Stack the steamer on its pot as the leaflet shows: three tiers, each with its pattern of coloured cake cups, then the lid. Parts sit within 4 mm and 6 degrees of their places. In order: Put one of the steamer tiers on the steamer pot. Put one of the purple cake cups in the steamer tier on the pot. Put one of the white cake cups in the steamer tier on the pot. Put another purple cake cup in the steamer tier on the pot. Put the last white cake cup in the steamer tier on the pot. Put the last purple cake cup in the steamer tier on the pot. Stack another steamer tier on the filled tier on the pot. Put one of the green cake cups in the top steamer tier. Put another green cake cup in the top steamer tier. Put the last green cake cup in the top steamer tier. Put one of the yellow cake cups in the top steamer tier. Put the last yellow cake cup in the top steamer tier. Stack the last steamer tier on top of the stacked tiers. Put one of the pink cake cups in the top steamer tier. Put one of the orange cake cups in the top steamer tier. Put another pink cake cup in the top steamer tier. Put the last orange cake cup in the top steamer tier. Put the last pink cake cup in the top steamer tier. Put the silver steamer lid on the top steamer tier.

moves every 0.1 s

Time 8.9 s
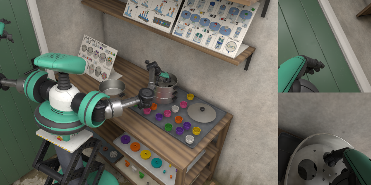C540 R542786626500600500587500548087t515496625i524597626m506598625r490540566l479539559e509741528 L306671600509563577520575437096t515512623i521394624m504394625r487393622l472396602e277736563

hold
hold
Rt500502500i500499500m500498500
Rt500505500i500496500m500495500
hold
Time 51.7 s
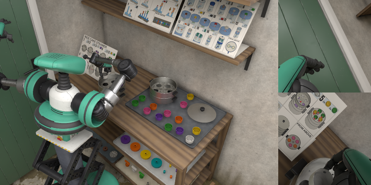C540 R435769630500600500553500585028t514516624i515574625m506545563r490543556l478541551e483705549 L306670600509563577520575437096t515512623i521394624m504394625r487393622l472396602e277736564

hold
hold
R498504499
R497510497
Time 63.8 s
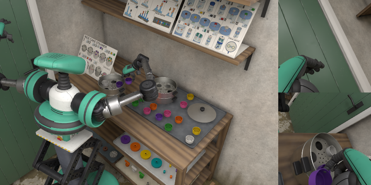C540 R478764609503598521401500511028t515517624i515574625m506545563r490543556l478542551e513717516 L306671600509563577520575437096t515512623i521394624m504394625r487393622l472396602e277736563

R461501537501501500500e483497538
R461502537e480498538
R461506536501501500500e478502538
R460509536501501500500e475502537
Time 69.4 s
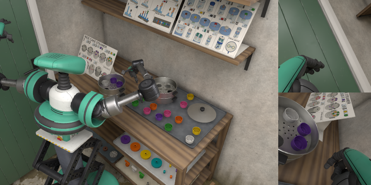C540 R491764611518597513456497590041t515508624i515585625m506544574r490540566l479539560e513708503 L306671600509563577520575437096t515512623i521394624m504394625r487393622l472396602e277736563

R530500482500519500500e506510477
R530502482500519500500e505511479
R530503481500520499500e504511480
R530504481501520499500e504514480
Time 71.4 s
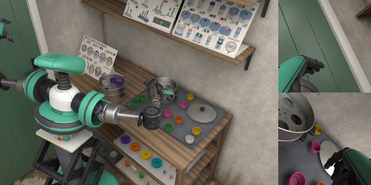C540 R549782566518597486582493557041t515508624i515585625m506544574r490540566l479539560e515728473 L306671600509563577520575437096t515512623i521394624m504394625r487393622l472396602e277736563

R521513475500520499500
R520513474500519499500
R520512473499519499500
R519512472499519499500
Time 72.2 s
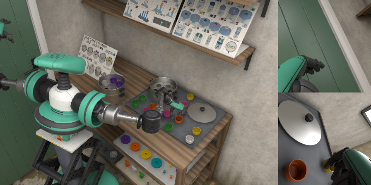C540 R565793543509597479600492503041t515508624i515585625m506544574r490540566l479539560e515731470 L306671600509563577520575437096t515512623i521394624m504394625r487393622l472396602e277736563

R517508470499519499500
R516508469500519499500
R516507468500520499500
R515505468499520499500
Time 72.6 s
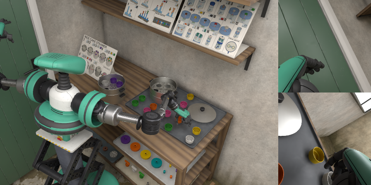C540 R572797530503597477596491475041t515508624i515585625m506544574r490540566l479539560e514732469 L306671600509563577520575437096t515512623i521394624m504394625r487393622l472396602e277736563

R514504468499519500500
R514504468499519499500
R514503467499519499500
R513502469499518499500
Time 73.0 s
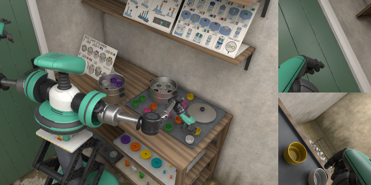C540 R577798516497597476585490449041t515508624i515585625m506544574r490540566l479539560e514733469 L306671600509563577520575437096t515512623i521394624m504394625r487393622l472396602e277736563

R508501480500512500500
hold
hold
hold
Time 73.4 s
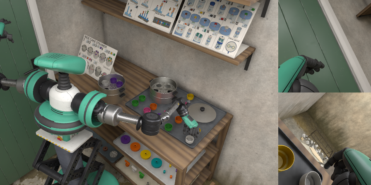C540 R579799511494597477579490440041t515508624i515585625m506544574r490540566l479539560e514733469 L306670600509563577520575437096t515512623i521394624m504394625r487393622l472396602e277736563

hold
R500504500499503500500
R500509500499505499500
R500514501
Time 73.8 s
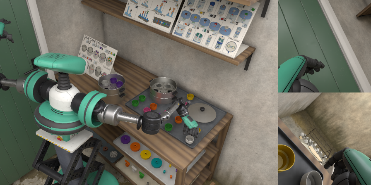C540 R579801511494597476577489437041t515508624i515585625m506544574r490540566l479539560e515733471 L306670600509563577520575437096t515512623i521394624m504394625r487393622l472396602e277736563

R500516500500501500500
R500514500
R500511500
R500506499
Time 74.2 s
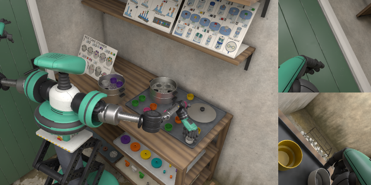C540 R579807511493597476576489436041t515508624i515585625m506544574r490540566l479539560e516733473 L306670600509563577520575437096t515512623i521394624m504394625r487393622l472396602e277736563

hold
hold
Rt500503500i500497500
Rt500506500i500494500
hold
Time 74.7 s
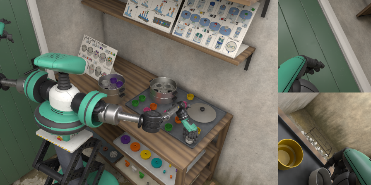C540 R579807511493597476576489436037t515511624i515582625m506544574r490540566l479539560e516734473 L306671600509563577520575437096t515512623i521394624m504394625r487393622l472396602e277736563

Rt500504500i500495500
Rt500503500i500495500
Rt500503500i500495500
Rt500499500i501500500
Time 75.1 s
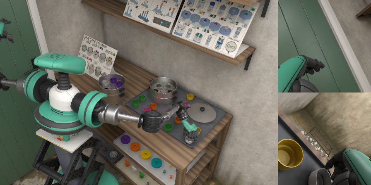C540 R579807511493597476577489436031t515515624i515576625m506544574r490540566l479539560e516734473 L306671600509563577520575437096t515512623i521394624m504394625r487393622l472396602e277736563

Rt501505500i501496500
Rt501511499i501490499m500500497r500500498l500500497
Rt501515498i501486498r500500497l501500497
Rm500500497r500500497
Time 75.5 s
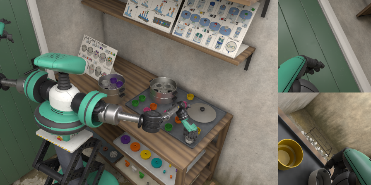C540 R579807511493597476577489436028t515516624i515575625m506544572r490540564l479539557e516734473 L306671600509563577520575437096t515512623i521394624m504394625r487393622l472396602e277736563

Rt501515498i502485497m500500497r500500497l501501498
Rm500500497r500500497l501500498
Ri501485497m500500497r500500497l500500498
Rm500500497r500500497l500500498
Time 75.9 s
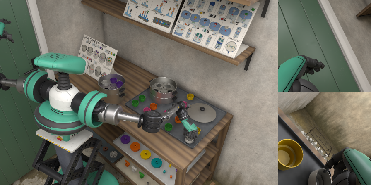C540 R579807511493597476576489436027t515517624i516574625m506544568r491540560l479540555e516734473 L306671600509563577520575437096t515512623i521394624m504394625r487393622l472396602e277736563

R500498501
R500489501t501515497m500500497r500501498l500501498
R499478502
R492472511
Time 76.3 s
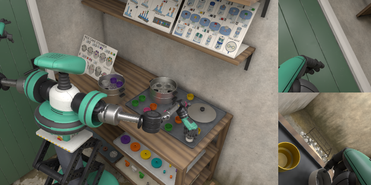C540 R579803512494597476577489437027t515517624i515574625m506544565r491541558l479541552e515733472 L306670600509563577520575437096t515512623i521394624m504394625r487393622l472396602e277736563

R485472523m500501498r499501499l500501499
R477478534500497500500
R471484541500493500500
R468486543500490500500r500501499
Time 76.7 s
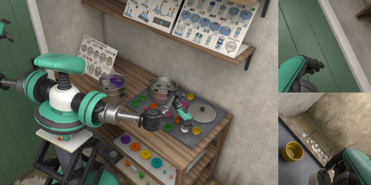C540 R570793524495597476580489440028t515517624i515574625m506545563r490541557l478542552e516731475 L306671600509563577520575437096t515512623i521394624m504394625r487393622l472396602e277736563

R466486543500489501500e504491518
R465486542500488501500e503489519
R465486541500488500500
R464486540500488500500
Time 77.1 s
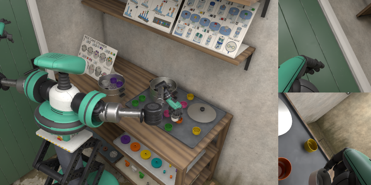C540 R556787542500597475588489455028t515517624i515574625m506545563r490542556l478542551e517728482 L306670600509563577520575437096t515512623i521394624m504394625r487393622l472396602e277736563

R463486539500488501500
R462486538500488501500
R462485537500488501500e499487528
R461485537500488501500
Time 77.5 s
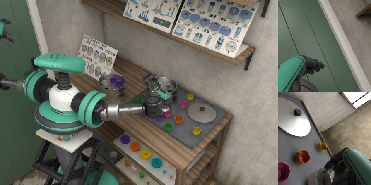C540 R540781558504597475595489471028t515517624i515574625m506545563r490542556l478542551e518724493 L306671600509563577520575437096t515512623i521394624m504394625r487393622l472396602e277736563

R460484536501489500500
R459486535500489501500e495486531
R459485535500488501500e490479531
R459484535501488500500t500515498r500501499l500500499e487473532
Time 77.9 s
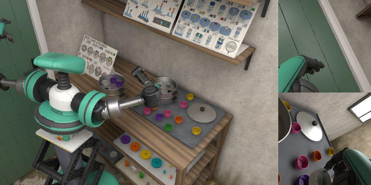C540 R523775573508597476599489488028t515517624i515574625m506545563r490542556l478542551e515717506 L306670600509563577520575437096t515512623i521394624m504394625r487393622l472396602e277736563

R457485533501488500500e485476532
R456485532500488501500e482476532
R456486531500488501500e480479532
R455487531500488501500e477479531
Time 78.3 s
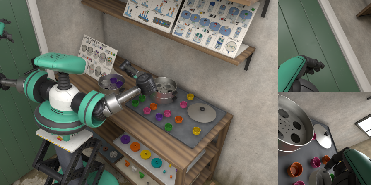C540 R505769587512597478599489505028t514517624i515574625m506545563r490543555l478542551e508707520 L306670600509563577520575437096t515512623i521394624m504394625r487393622l472396602e277736563

R454488530500488501500e476481529
R453490528500488500500e475484528
R452491527501488500500e475489527
R451494525501488501500e470486526
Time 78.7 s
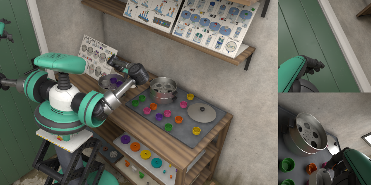C540 R485765599516597480597489522028t514517624i515574625m506545563r490543555l478542551e497700533 L306671600509563577520575437096t515512623i521394624m504394625r487393622l472396602e277736563

R450496524500488501500e469488525
R450500522500488500500e470494525
R450507519500488501500e474502524
R456513514501489501500e478506521
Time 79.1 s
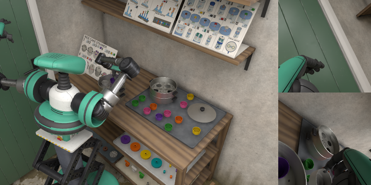C540 R464765609519597482592489539028t514517624i515574625m506545563r490543555l478542551e485698544 L306671600509563577520575437096t515512623i521394624m504394625r487393622l472396602e277736563

R464516510501491501500e482507517
R480512505
R493504501500498500500
hold
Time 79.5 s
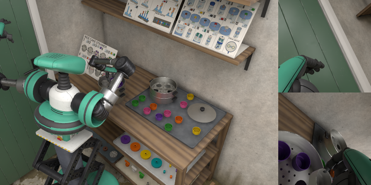C540 R455770612520597484588489546028t514517624i515574625m506545563r490543555l478542551e480700548 L306671600509563577520575437096t515512623i521394624m504394625r487393622l472396602e277736563

hold
R501504497
R502510495
R502518496
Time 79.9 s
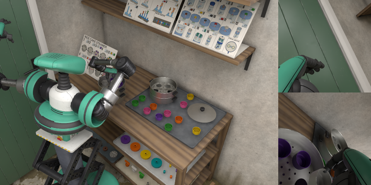C540 R455772610520597484588489547028t514517624i515574625m506545563r490543555l478542551e480700548 L306671600509563577520575437096t515512623i521394624m504394625r487393622l472396602e277736563

R501524498
R500525499
R500522500
R500517500
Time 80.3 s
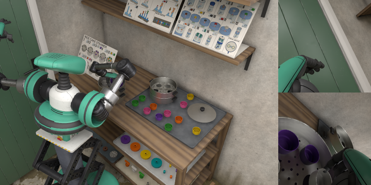C540 R455782610520597484588490546028t514517624i515574625m506545563r490543555l478542551e481705551 L306671600509563577520575437096t515512623i521394624m504394625r487393622l472396602e277736563

R500513500501500500500e498504503
R499510500e498502502
R500507499e499503502
R500504500e500502501
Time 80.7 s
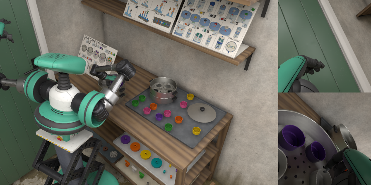C540 R455786610520597485588489546028t514517624i515574625m506545563r490543555l478542551e480707552 L306671600509563577520575437096t515512623i521394624m504394625r487393622l472396602e277736564

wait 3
Rt502511498i501489498
Rt501504500i501496500
Rt500499500i500501500
Rt500499500i500501500
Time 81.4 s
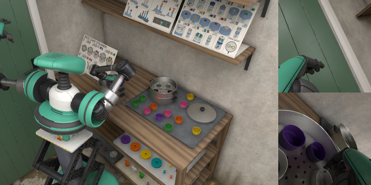C540 R455787610520597485588489546029t513516624i515575625m506545563r490543555l478542551e480707552 L306671600509563577520575437096t515512623i521394624m504394625r487393622l472396602e277736563

Rt500498500i500501500
Rt500498500i500502500
Rt501494500i500506500m500499502r500499502l500499501
Ri500506500m500499506l501497503
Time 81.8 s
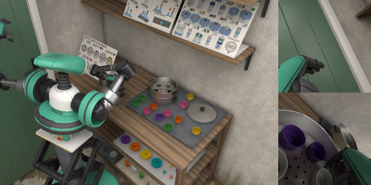C540 R455787610520597485588489546032t513515624i515579625m506545563r490543556l478541551e480707552 L306671600509563577520575437096t515512623i521394624m504394625r487393622l472396602e277736563

Rt502493500i500504500m500498507r500499505l500499504
Rt503494500m500499507l500499503
R500499499m500500505r500499506l501500505
R500489499m500501504r500499505
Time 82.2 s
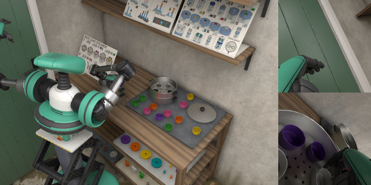C540 R455786610519597485588490546039t514509624i515583625m506543572r490541562l478539556e480707552 L306671600509563577520575437096t515512623i521394624m504394625r487393622l472396602e277736563

R501477500500499500500t502498501r500499504l501500504
R506467501500496500500t500502500l500500502
R512463500501491501500t499501500i500503500e514479479
R521466499501486502500
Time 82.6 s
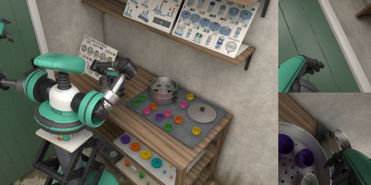C540 R457775610520597487585490552040t516509624i515583625m506544574r490540565l479539559e484701546 L306671600509563577520575437096t515512623i521394624m504394625r487393622l472396602e277736563

R529471499501483502500
R533476498501481502500
R535480497501480503500
R536483495500480503500
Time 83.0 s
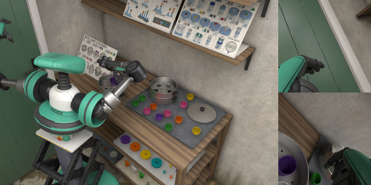C540 R470764610519598494568491573041t515508624i515585625m506544574r490540566l479539559e497697530 L306671600509563577520575437096t515512623i521394624m504394625r487393622l472396602e277736563

R538485493500481503500e530505453
R539490491500481502500
R539494489501481503500
R538500487500481503500
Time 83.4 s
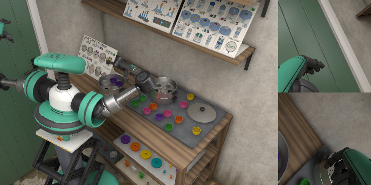C540 R486759606517599499545493589041t515508624i515585625m506544574r490540566l479539559e509702510 L306671600509563577520575437096t515512623i521394624m504394625r487393622l472396602e277736563

R538506484500480503500
R535512481499480503500
R532516479499480503500e510526459
R529519479499480502500e506523463
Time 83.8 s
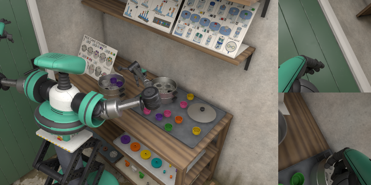C540 R501763599512599503518495598041t515508624i515585625m506544574r490540566l479539559e516713492 L306670600509563577520575437096t515512623i521394624m504394625r487393622l472396602e277736563

R527521478499480502500
R525523477499480503500
R523525476499480503500
R522525476498480502500
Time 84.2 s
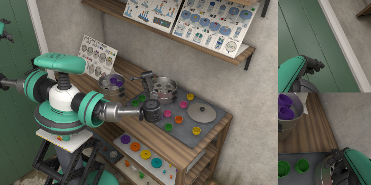C540 R511772590508600505490496599041t515508624i515585625m506544574r490540566l479539559e516723479 L306671600509563577520575437096t515512623i521394624m504394625r487393622l472396602e277736563

R521525476498480502500
R521524476498480503500
R521525475498480503500
R521525475498480502500
